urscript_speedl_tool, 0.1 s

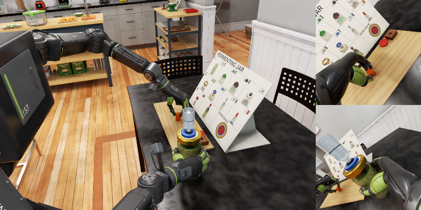R 68 519 589, 8 27 96, 100 0 -8, 69, tips 15 6 125, 21 89 126, 4 90 126, -13 91 122, -28 87 109. L 52 561 893, 0 100 -1, -98 0 18, 15, tips 16 -33 123, 23 -62 124, 6 -63 125, -10 -40 63, -21 -40 56. Base. Camera 610, -3 50 87, 100 7 0

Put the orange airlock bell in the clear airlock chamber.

speedl(in_tool([0.000, 0.000, 0.000, 0.00, 0.00, 0.00]), a=5) # right
rq_move(110) # right
set_thumb([0.000, 0.000, 0.000]) # right
set_index([0.000, 0.000, 0.000]) # right
set_middle([0.000, 0.000, 0.000]) # right
set_ring([0.000, 0.000, 0.000]) # right
set_little([0.000, 0.000, 0.000]) # right
speedl(in_tool([0.002, 0.004, -0.004, 0.00, 0.00, 0.00]), a=5) # left
rq_move(255) # left
set_thumb([-0.003, 0.017, 0.011]) # left
set_index([0.001, -0.013, 0.007]) # left
set_middle([-0.002, -0.009, 0.009]) # left
set_ring([0.000, 0.000, 0.000]) # left
set_little([0.000, 0.006, -0.014]) # left
set_base([0.000, 0.000, 0.00])
